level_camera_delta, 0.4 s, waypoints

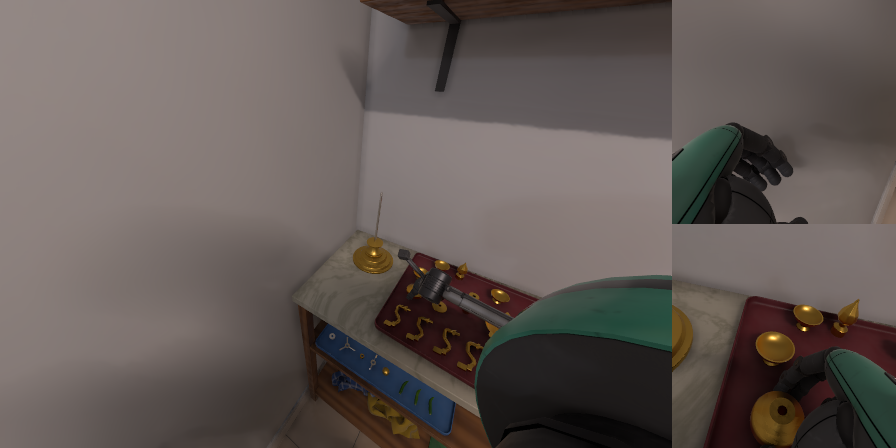R 260 577 469, -21 94 27, 79 0 62, 43, tips 15 17 124, 24 76 125, 6 75 125, -9 40 59, -21 40 54. L -324 616 34, -2 100 -5, 42 -3 -91, 39, tips 15 -20 124, 21 -74 125, 4 -74 126, -12 -75 122, -28 -76 109. Base. Head -28 33. Camera 603, 1 56 83, 100 -1 0

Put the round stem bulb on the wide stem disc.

R500449500500500500485t503533491i498482497m499484495r499501498l500500498 L500500500t500500500i500500500m500500500r500500500l500500500 B500500500 E500500
